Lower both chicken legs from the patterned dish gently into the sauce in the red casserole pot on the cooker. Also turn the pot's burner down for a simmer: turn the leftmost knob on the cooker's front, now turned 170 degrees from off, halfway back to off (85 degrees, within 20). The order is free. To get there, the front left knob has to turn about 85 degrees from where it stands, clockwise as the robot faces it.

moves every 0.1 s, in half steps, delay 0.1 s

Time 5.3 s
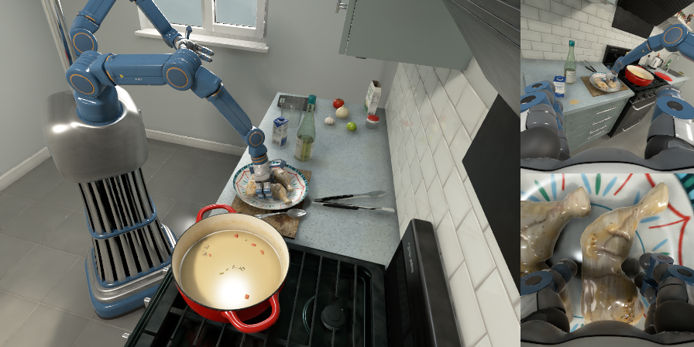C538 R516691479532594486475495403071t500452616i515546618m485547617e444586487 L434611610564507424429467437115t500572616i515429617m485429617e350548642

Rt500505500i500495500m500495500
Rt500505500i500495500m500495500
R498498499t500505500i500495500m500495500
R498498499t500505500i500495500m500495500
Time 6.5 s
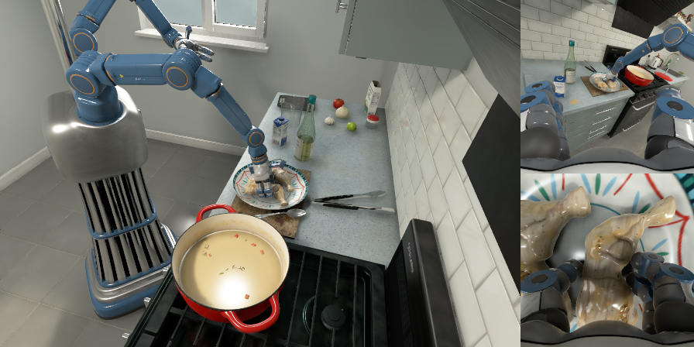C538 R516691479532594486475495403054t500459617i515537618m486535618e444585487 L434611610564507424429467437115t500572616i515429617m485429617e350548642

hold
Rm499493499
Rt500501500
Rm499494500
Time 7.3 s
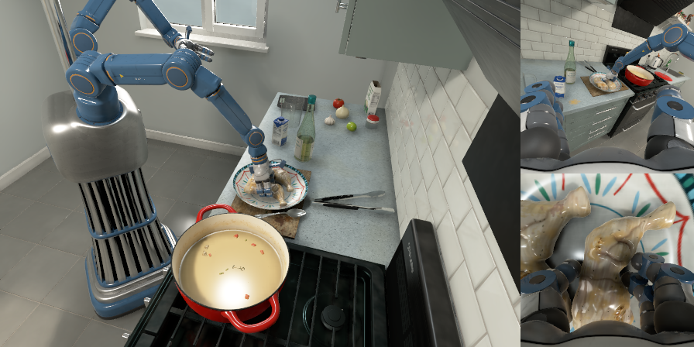C538 R516691479532594486475494403053t500457616i515537617m485529619e444585487 L434611610564507424429467437115t500572616i515429617m485429617e350548642

Rt500506499i500496499m499493497
Rt500517496i500488497m499486494
Rt500526491i500481494m500480489
Rt500527490i501480493m500479489
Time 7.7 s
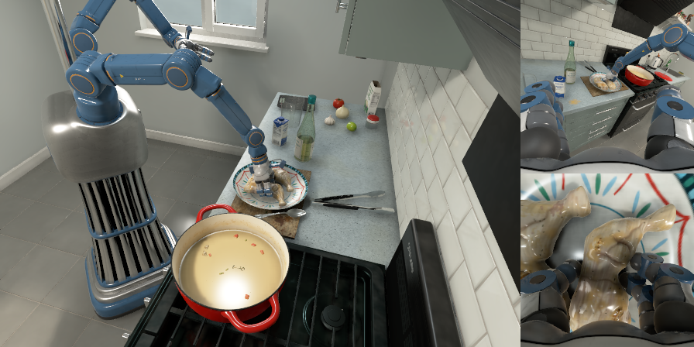C538 R516691479532594486475494403047t500460616i515534617m485526618e444585487 L434611610564507424429467437115t500572616i515429617m485429617e350548642

Rt500525490i501480493m500478489
Ri500480493
R500494500m500478489
R500486500t500523491
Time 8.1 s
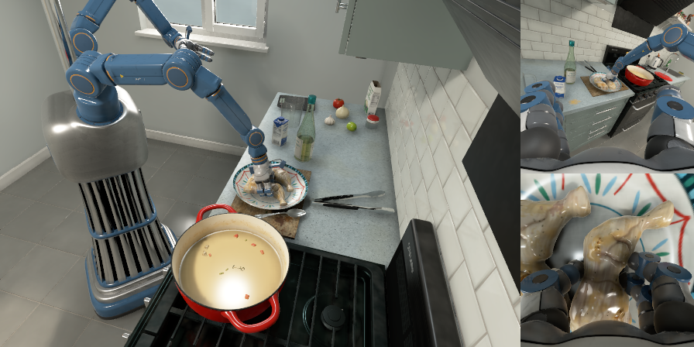C538 R516692479532594486475494403042t500463615i515532617m485524617e444585488 L434611610564507424429467437115t500572616i515429617m485429617e350548642

R498470499
R498450499t500523490i500482492m500478488
R498430496502500497500
R495414490501500491500
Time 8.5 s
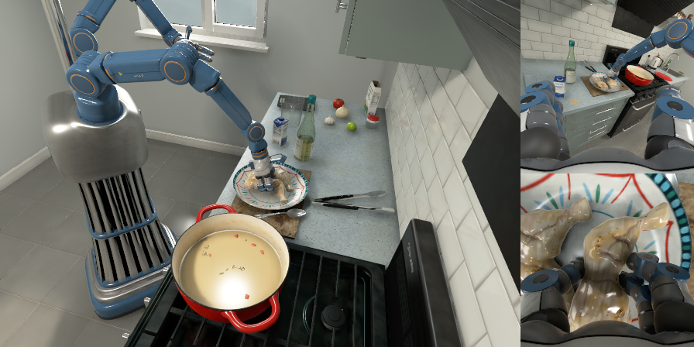C538 R516684479532594487475495403041t500464615i515531617m485524618e443581487 L435611610564507424429467437115t500572616i515429617m485429617e350548642

R492408479500500486500
R489412472499500478500
R489428472501500479500
R491450480501500484500
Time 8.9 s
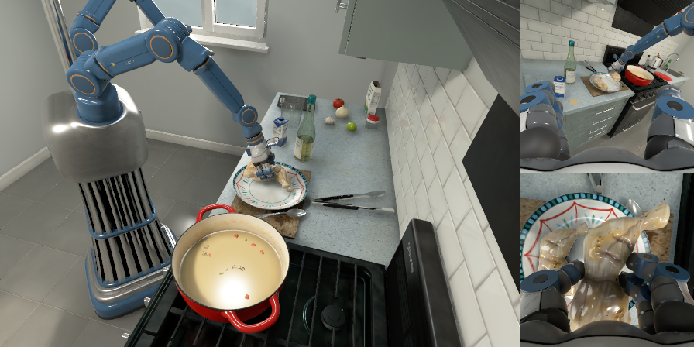C538 R514665474545588486474498403040t500464615i515530616m485524617e436564485 L434611610564507424429467437115t500572616i515429617m485429617e350548642

R494472487501500491500
hold
hold
R500498500
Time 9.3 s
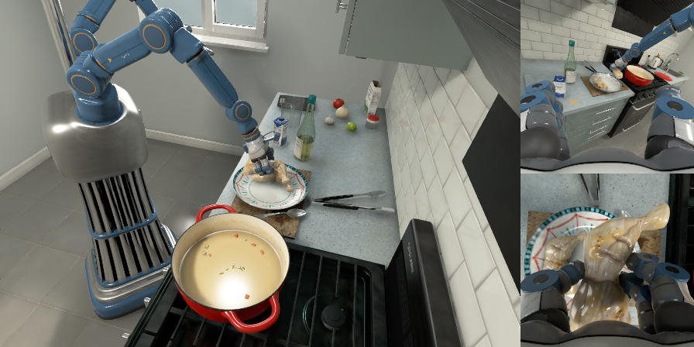C538 R513660472550586487475500403040t500464615i515530616m485523617e433558485 L434611610564507424429467437115t500572616i515429617m485429617e350548642

hold
R496494495
R494490487
R490480475499504497500
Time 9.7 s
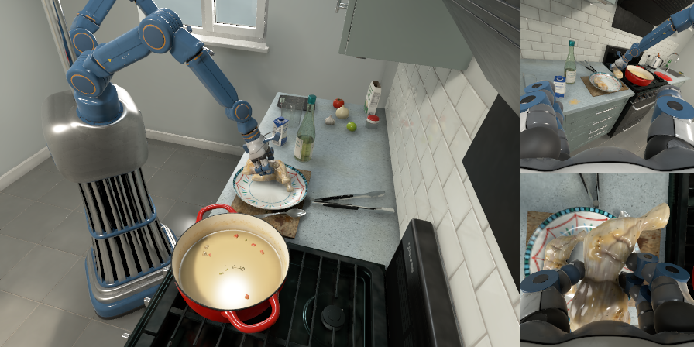C538 R513660471549586487474500403040t500464614i515530616m485523617e432558484 L435611610564507424429467437115t500572616i515429617m485429617e350548642

R485470460499506497500
R477458446499508497500i501482493
R472452428499510497500e466470472
R470452420498510496500e463474468
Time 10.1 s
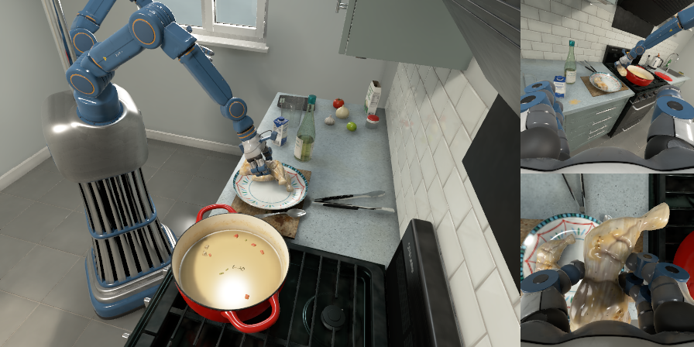C538 R510653461551585484469500405039t500464614i515530616m485523617e428554480 L435611610564507424429467437115t500572616i515429617m485429617e350548642

R466460415497512498500e463480461
R464470410499512497500e465488457
R465480405499512497500t500523491e469496455
R464490402498512496500e470504453
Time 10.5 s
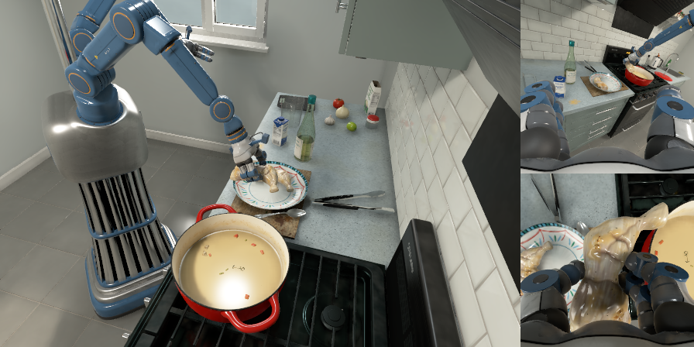C538 R502646442551583478461500408039t500464614i515529616m485523617e420549472 L434611610564507424429467437115t500572616i515429617m485429617e350548642

R463494400498512496500
R462496399498512496500
R461498400498512496500t500523490m500478488
R462498401498512496500
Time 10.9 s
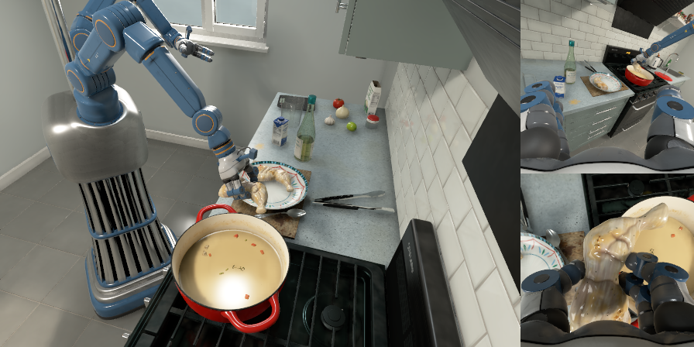C538 R495645419551581472453499412039t500465615i515530617m485523617e414551462 L434611610564507424429467437115t500572616i515429617m485429617e350548642

R463498400498512496500
R462500401499512494500i500482492
R462500401499512494500e464534445
R464506410499512497500e468538449
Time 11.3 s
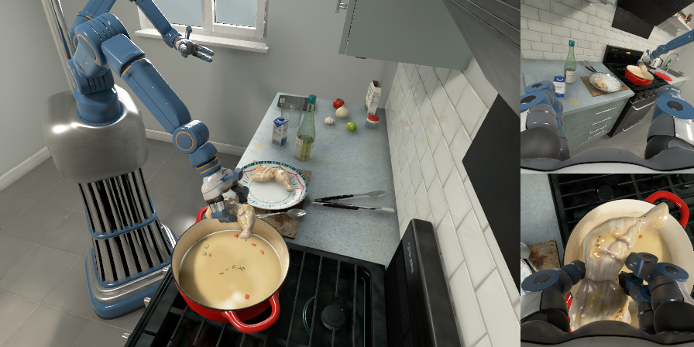C538 R487645398551579466445500417039t500465615i514530617m485523618e407556451 L434611610564507424429467437115t500572616i515429617m485429617e350548642

R469516422500510500500i501482492
R478534444500506500500
R485550463502504501500
R492564479502504504500
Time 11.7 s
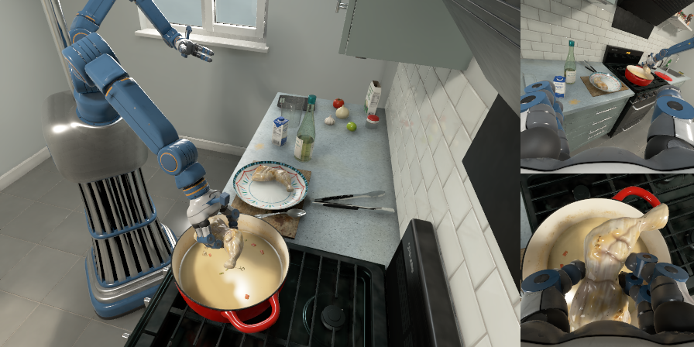C538 R481653381548580463439500420039t500465615i514530617m485523618e401568440 L434611610564507424429467437115t500572616i515429617m485429617e350548642

R496576491504502505500
R500576500504500505500
R499568502502500504500
R499556502502500504500
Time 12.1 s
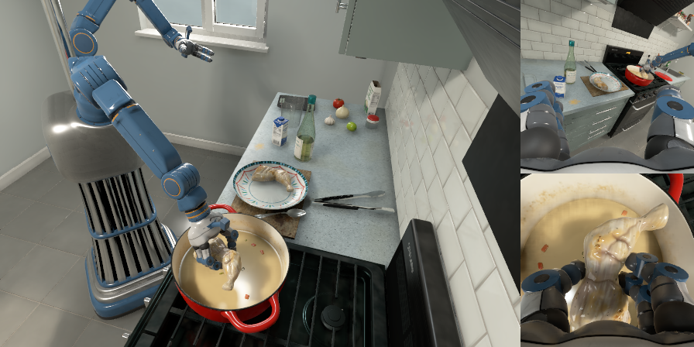C538 R481668380545582465439500421039t500465615i514530617m485523618e404578437 L434611610564507424429467437115t500572616i515429617m485429617e350548642

R497548501
R499538502
R497530501
R500522500
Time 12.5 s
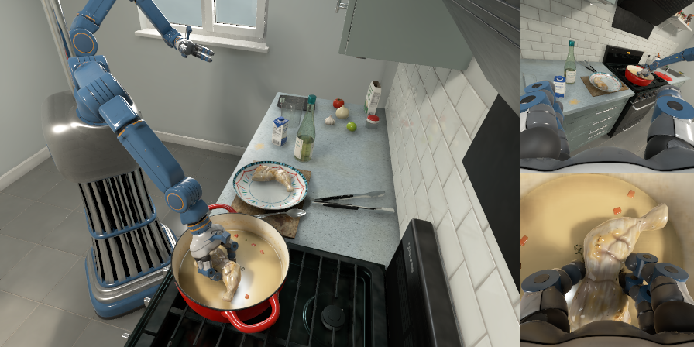C538 R480678380544583466439500421038t500465615i514530617m485523618e406587436 L434611610564507424429467437115t500572616i515429617m485429617e350548642

R500518500
R499514502
R497508501
R498504499
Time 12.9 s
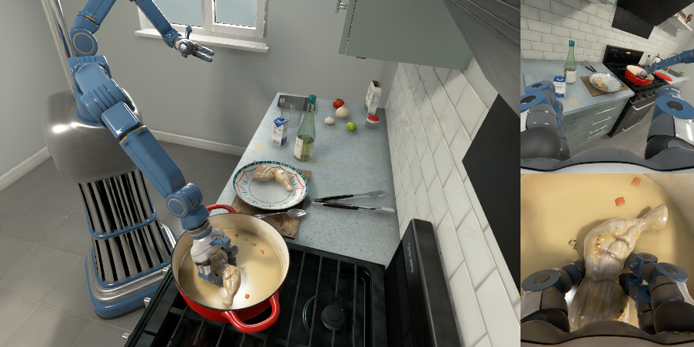C538 R480682380544583466439500421038t500465615i514530617m485523618e407591436 L434611610564507424429467437115t500572616i515429617m485429617e350548642

hold
hold
hold
R499500502t500520492i501485494m500482490
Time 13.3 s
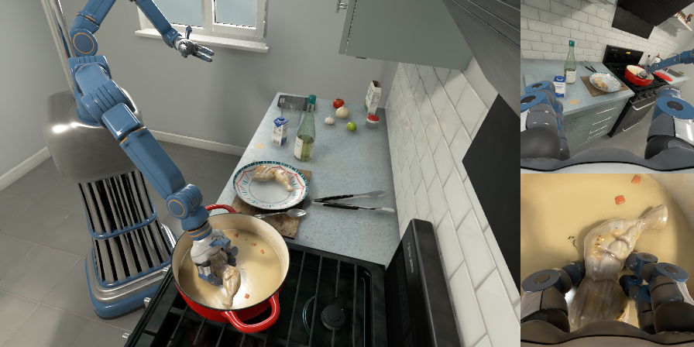C538 R480683380544583466439500421038t500465615i514530617m485523618e407591436 L434611610564507424429467437115t500572616i515429617m485429617e350548642

Rt500509498i501496498m500497497
Rt500496501i501508501m500513500
Rt500493501i501510501m500516500
Rt500493500i501509500m499515498
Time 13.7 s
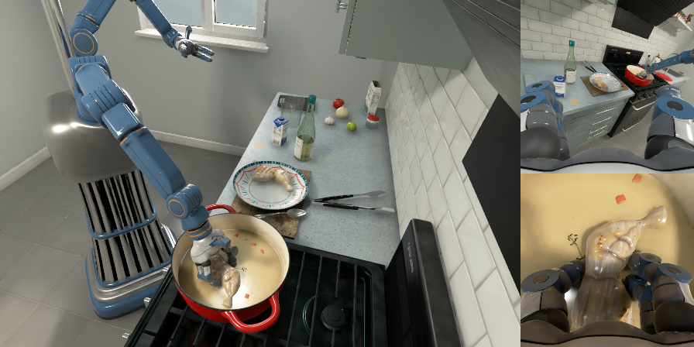C538 R480683380544583466439500421048t500462616i514535617m486531618e407591436 L434611610564507424429467437115t500572616i515429617m485429617e350548642

Rt500495500m499510499
Rt500498500i500503500m499505500
Rm500501500
hold
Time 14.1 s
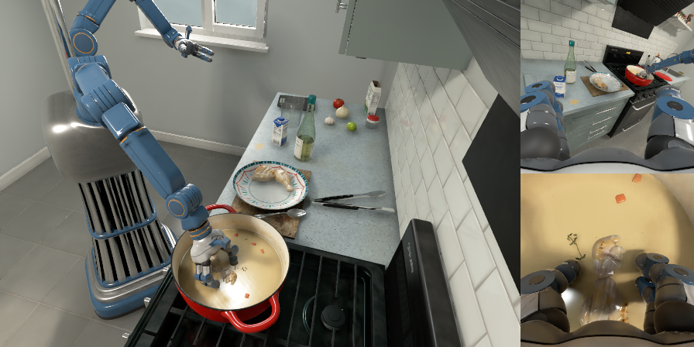C538 R480683380544583466439500421061t500457616i515541617m485541617e407591436 L434611610564507424429467437115t500572616i515429617m485429617e350548642

hold
R500490500t500497500i500503500m500503500
R500478500t500492500i500508500m500508500
R500462500m500508500
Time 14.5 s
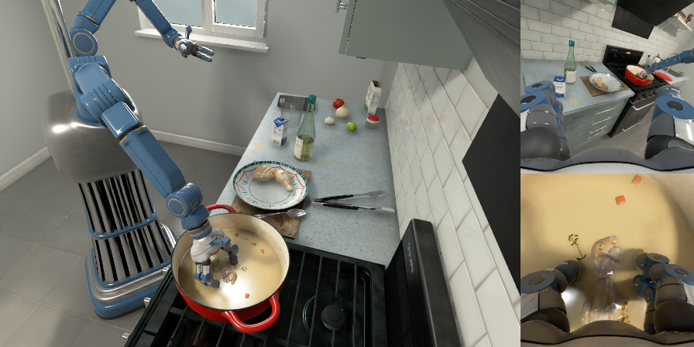C538 R480681380544583466439500421064t500456616i515543618m485542617e407591436 L434611610564507424429467437115t500572616i515429617m485429617e350548642

R500446500e496456507
R500426500
R501414503
R503416511500498500500
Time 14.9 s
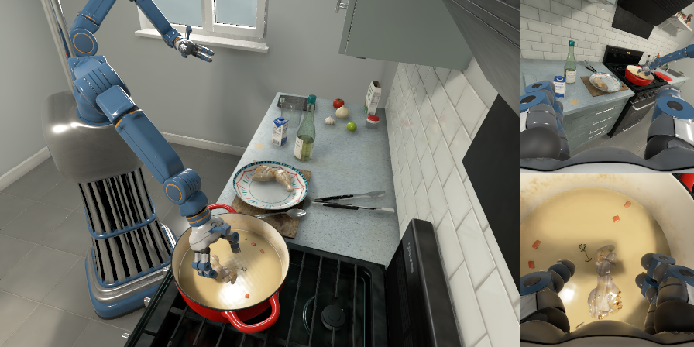C538 R480668380544583465439500421076t500450616i515549618m485549617e405581437 L434611610564507424429467437115t500572616i515429617m485429617e350548642

R508424521500496500500
R513442539502492501500
R520460559502490501500
R526478580500486500500
